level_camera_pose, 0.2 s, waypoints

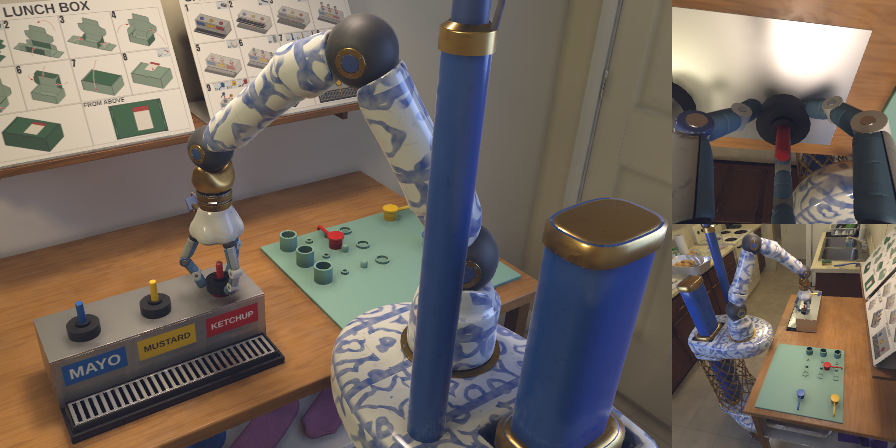R -197 653 998, 0 100 -1, 99 0 14, 47, tips 0 -32 147, 28 15 146, -27 14 145. Base. Camera 790, 1 47 88, 100 -2 0
R451663500500600499599500514047t500500500i500500500m500500500 B500500500

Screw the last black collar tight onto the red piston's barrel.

R451664500499600499596500472032t500510497i490496497m508496498
